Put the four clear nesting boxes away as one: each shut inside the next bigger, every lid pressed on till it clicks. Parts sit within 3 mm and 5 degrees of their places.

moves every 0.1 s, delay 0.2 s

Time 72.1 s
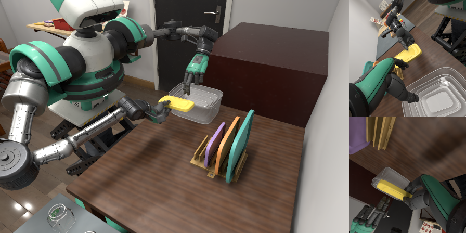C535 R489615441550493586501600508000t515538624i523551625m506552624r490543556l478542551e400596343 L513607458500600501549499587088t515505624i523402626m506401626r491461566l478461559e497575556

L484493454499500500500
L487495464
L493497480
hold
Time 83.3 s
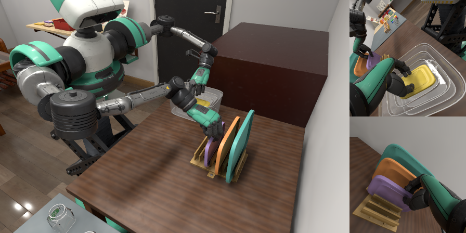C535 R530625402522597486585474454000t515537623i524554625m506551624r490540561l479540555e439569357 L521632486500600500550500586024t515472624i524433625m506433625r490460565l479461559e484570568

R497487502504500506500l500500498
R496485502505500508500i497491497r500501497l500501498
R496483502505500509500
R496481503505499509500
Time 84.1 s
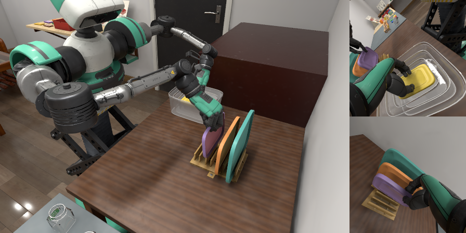C535 R527612403504600497588495453000t516538624i523552624m507551624r490542557l478542551e439561358 L521632486500600500550500586029t515475624i524431625m506431625r490460566l479461560e484570568

hold
hold
R500499500
hold
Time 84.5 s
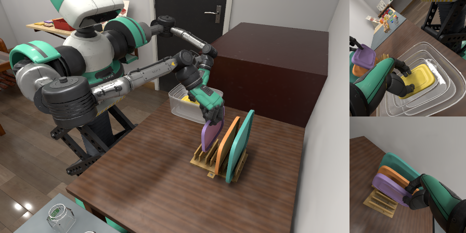C535 R527609404502600497588497453000t516538624i523552624m507551624r490543556l478542551e439561358 L521633486500600500550500586029t515475624i524431625m506431625r490460566l479461560e484570568

R500498500
Rt501519492i499495498m498493496
hold
hold
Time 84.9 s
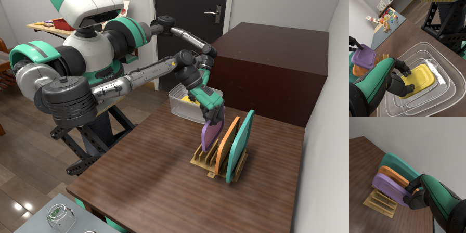C535 R527608404502600497588496453000t516538624i523552624m507551624r490543556l478542551e439560358 L521632486500600500550500586029t515475624i524431625m506431625r490460566l479461560e484570568

L499504500
L499508500
L500509501
L501508502
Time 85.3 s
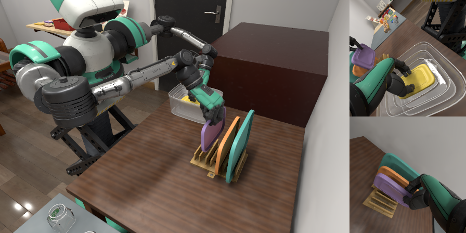C535 R527608404503600497588496453000t515538623i523552624m505551624r490543556l478542551e439560358 L521634486500600500550500586029t515475624i524431625m506431625r490460566l479461560e484571568

L502508502
L502510503
Lt499501500
L502509503
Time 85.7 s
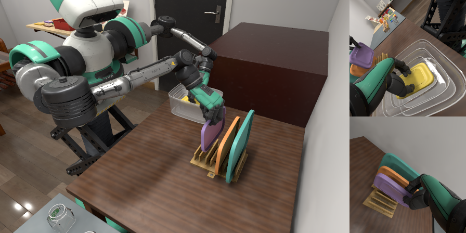C535 R526608404503600497588496453000t515538623i523552624m505551624r490543556l478542551e439560358 L521636487500600500550500586029t516475624i524430625m506431625r490460566l479461560e484571568

Rt500518492 Lt499502500
hold
L502506502i500501500
L501502501
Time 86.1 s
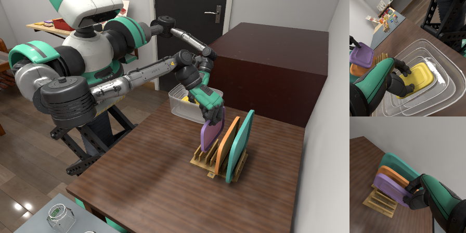C535 R526608404503600497588496453000t515538623i523552624m505551624r490543556l478542551e439561358 L521636487500600500550500586029t516475624i524430625m506430625r490460566l479461560e484571568

L500498500t499499500m500501500r500500499
L500493499t500494499i500503500m500503499r500500497l500500498
L500481498t501492499i500503500m500504499l501500497
L501471498t500502500i500499500m500499500r500500501l500500501
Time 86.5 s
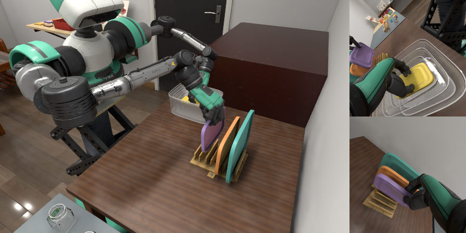C535 R527608404502600497588497453000t515538623i523552624m505551624r490543556l478542551e439561358 L521635487500600500550500586028t515475624i524431625m506431625r490460566l479461560e484571568

L508467495t500506501i500498500l500500502
L515469491
L520471487
L521475487
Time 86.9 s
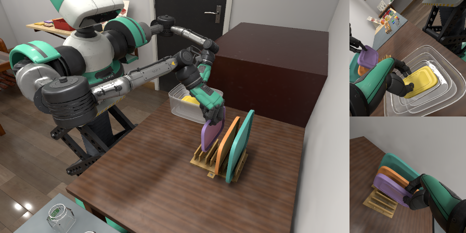C535 R527608404503600497588496453000t515538623i523552624m505551624r490543556l478542551e439560358 L523623485500600500550500586028t515474624i524431625m506431625r490460566l479461560e486571566

L513484492e512504490
L504494497e504498497
hold
hold
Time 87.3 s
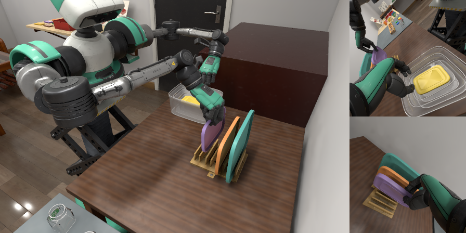C535 R527608404502600497588497453000t515538623i523552624m505551624r490543556l478542551e439560358 L530615481500600500550500586030t515476624i524431625m506431625r490460566l479461560e491573562

L484512510
Rt499518493i499495499 L471525518
L475529515
L487528507
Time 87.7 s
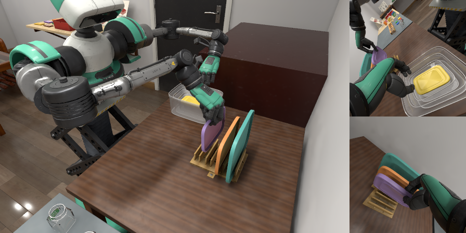C535 R527608404502600497588497453000t515538623i523552624m505551624r490543556l478542551e439561358 L526618483500600500550500586030t515476624i524431625m506431625r490460566l479461560e486571567

L495528502
L499527501
L501519500
L500510500
